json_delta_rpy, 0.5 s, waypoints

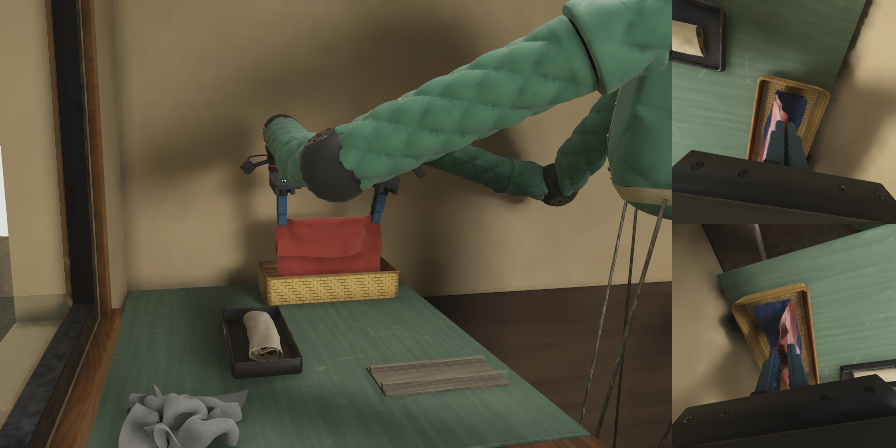R 713 -240 197, 20 5 -98, -61 79 -9, 11. L 897 -98 198, 5 -7 -100, 61 -78 9, 3. Base. Camera 141 1219 467, 41 -89 -18, -91 -42 1

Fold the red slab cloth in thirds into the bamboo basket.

{"right": {"position": {"x": 19.9, "y": -25.1, "z": -19.2}, "rotation": {"roll": -3.7, "pitch": -1.7, "yaw": -0.8}, "grip": 0.08}, "left": {"position": {"x": 19.9, "y": -24.1, "z": -19.9}, "rotation": {"roll": -3.2, "pitch": -2.7, "yaw": 0.1}, "grip": 0.04}}
